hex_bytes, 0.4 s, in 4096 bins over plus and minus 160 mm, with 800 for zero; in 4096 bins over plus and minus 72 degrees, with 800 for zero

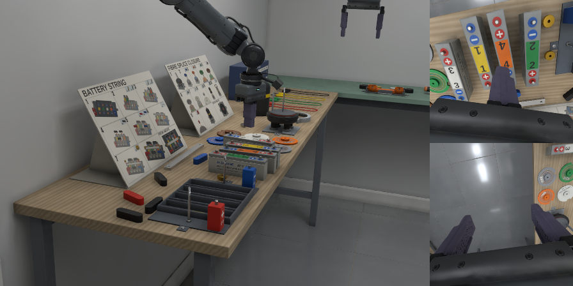R 457 93 1559, 0 100 0, -94 0 34, 94. L 118 368 1466, 0 100 0, -66 0 -75, 0. Base. Camera 516, 1 29 96, 100 -3 0

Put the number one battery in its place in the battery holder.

800800800800800800000800800800800800800930800800800
